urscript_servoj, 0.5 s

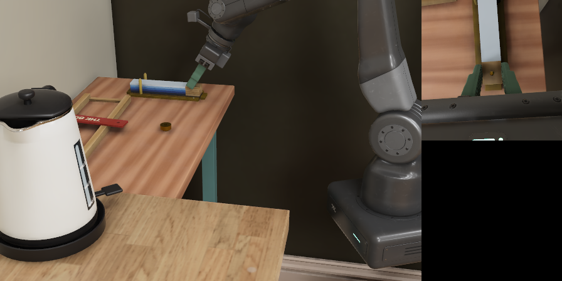R joints 41 23 91 15 36 -26, 445 -379 43, 47 -22 -85, -43 -90 0, 30. Torso joints 308. Camera 743 1129 620, -20 -88 -44, -97 23 -2
servoj([0.7215, 0.4096, 1.5859, 0.2540, 0.6289, -0.4452])
rq_move(186)
set_torso([0.308])

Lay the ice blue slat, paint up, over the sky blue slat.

servoj([0.7174, 0.4001, 1.5791, 0.2455, 0.6442, -0.4323])
rq_move(149)
